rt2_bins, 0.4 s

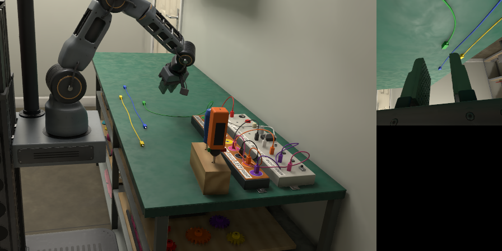R 441 170 112, -21 51 -83, -92 -39 0, 28. Base. Camera 41 -1372 576, 29 89 -36, 96 -28 8

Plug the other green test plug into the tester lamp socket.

0 98 167 112 193 155 74 180 128 128 128
